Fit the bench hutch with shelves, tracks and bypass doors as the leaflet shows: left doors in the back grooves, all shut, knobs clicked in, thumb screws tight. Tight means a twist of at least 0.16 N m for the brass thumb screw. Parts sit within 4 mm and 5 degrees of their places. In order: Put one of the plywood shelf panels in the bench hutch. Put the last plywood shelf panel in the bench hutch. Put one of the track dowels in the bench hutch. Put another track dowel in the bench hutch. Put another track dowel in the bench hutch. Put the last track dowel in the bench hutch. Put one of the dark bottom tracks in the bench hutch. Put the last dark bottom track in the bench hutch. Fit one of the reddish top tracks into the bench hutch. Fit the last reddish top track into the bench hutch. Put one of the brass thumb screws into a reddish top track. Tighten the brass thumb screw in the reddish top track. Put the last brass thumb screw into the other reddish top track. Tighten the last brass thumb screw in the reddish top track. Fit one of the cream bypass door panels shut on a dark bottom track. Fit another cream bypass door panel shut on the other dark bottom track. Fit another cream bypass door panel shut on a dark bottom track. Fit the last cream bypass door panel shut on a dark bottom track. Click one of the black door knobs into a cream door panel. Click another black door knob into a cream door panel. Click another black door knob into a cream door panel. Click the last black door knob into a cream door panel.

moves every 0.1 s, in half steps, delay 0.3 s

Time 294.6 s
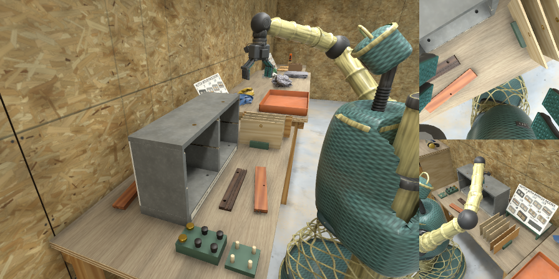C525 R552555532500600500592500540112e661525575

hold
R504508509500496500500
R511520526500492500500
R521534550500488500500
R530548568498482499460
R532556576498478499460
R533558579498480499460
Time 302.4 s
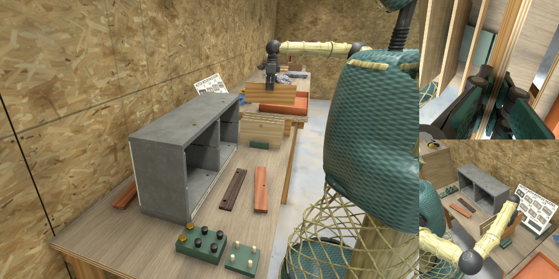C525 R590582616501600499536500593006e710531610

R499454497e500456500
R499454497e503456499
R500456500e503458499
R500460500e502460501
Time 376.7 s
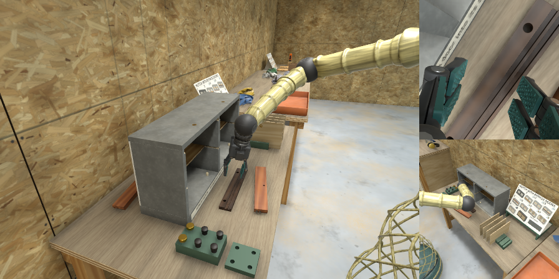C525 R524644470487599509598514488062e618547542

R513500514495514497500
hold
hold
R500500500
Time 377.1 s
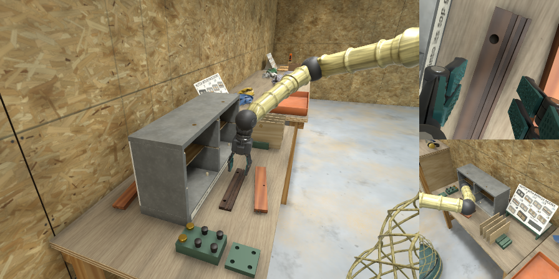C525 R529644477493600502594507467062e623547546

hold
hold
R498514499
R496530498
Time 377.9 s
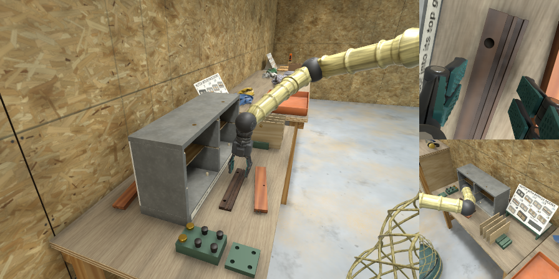C525 R529649477493600502594507467062e623549545

R500520500
R500506500500500500500
hold
R501498498500500500460
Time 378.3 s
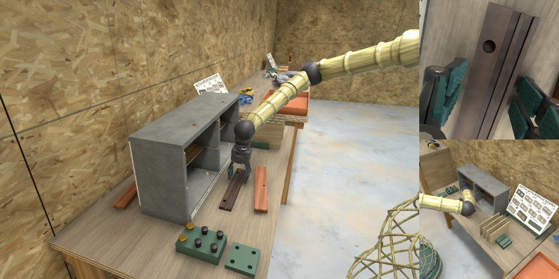C525 R529657477494600502594507467062e622552543

R499498497500500500460
R498500499500500500460
R500500500500500500460
R500500500500500500490
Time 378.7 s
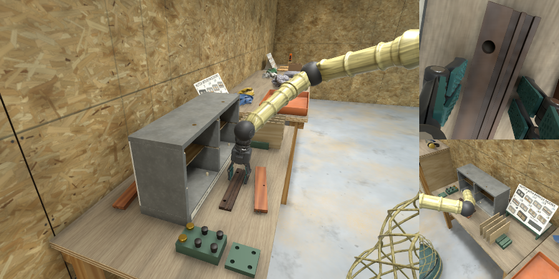C525 R529657477494600502594507467050e622552543

R501500498500500500490
R501500498500500500490
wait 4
R500482500
R497464496
R486454479502500505500e495490502
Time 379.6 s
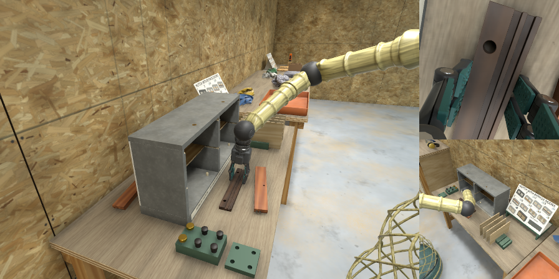C525 R529657477494600502594506467050e622552543

R473456461503502511500e482498491
R457466444504502514500e464504474
R448476432505502516500e455506465
R445482433508502520500e454510462
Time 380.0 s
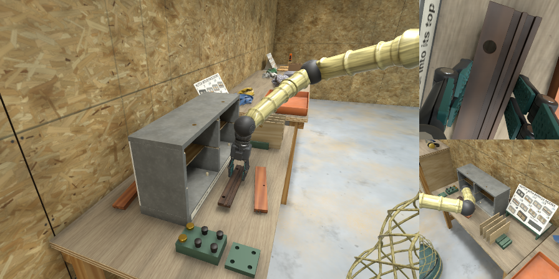C525 R526648473490599504594510466050e620550543

R446484440508502523500e458510464
R455486453506502519500e467510469
R467490464504500514500e476508476
R481494481503500508500
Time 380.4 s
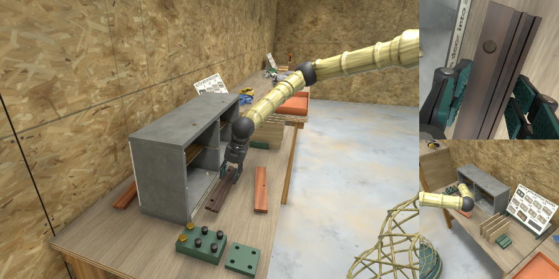C525 R514644460477597509591525466050e610552535

hold
R500498500
hold
hold
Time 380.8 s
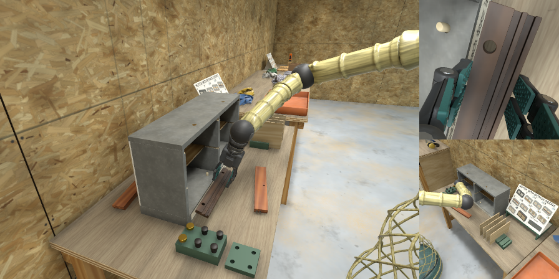C525 R509643455471595511589531466050e607553531

R490500502500496500500
R481498506500494500500
R477498508500494500500
R482498509
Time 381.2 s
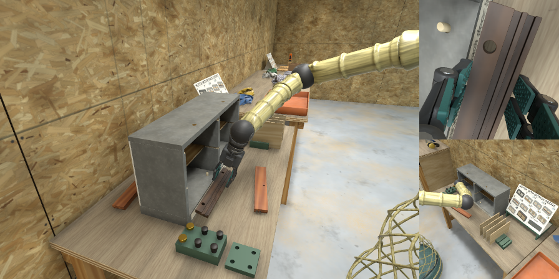C525 R509643455471595511589531467050e607553531

R486500506
R487498507
R492498507
R497498505
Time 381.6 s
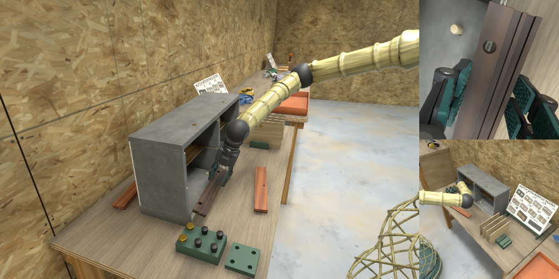C525 R505643457471595510590531469050e605552530

R498500504
R495500502500504500500
R492500503500506500500
R491498504500506500500
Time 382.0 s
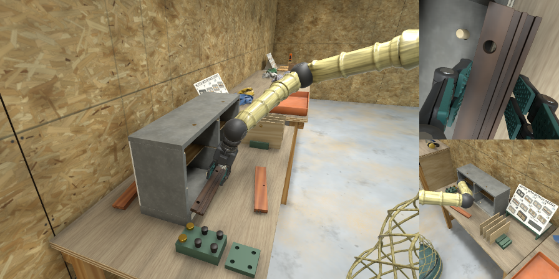C525 R503643458471595510590531469050e605552530

R488498505
R485498508
R482498509e497508494
R479498509e497506494
